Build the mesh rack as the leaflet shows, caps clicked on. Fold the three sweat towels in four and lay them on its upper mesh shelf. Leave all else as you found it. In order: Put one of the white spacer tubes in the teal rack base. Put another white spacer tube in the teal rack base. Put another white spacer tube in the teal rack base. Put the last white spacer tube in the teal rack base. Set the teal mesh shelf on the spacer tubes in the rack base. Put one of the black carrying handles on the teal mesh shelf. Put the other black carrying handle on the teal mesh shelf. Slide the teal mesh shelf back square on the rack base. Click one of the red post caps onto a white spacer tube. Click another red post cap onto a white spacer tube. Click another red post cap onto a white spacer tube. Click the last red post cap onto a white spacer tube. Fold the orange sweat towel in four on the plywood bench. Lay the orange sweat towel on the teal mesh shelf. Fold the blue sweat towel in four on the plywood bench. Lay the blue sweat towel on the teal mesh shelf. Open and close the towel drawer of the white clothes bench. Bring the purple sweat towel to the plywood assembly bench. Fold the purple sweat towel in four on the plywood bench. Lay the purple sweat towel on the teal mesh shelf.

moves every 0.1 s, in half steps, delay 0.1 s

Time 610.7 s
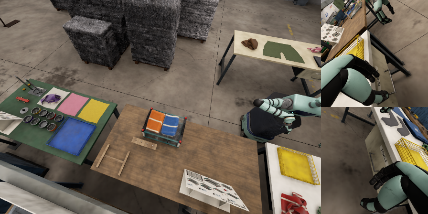C557 R838821388504599513546510412030t513518604i517561605m503561605e769781451 L903809345499600500600501504031t516481605i518436606m503438605e996787355

Lt537452471i504453482m500446490
Lt513447462i503464481m501448479
Lt493459469i502482488
Lt492479483i501493494
Lt496493494i500502501m500497497
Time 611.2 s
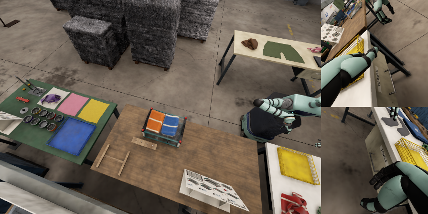C557 R838821388504599513546510412030t513518604i517561605m503561605e769781451 L903809345499600500600501504027t554419566i522384587m504375589e996787355

Lt498498499i499517508m500510507
Lt500501502i498536508m500532513
Lt501503503i498539501m500548507
Lt501503503i499529495m500541499
Lt502503502m500523495
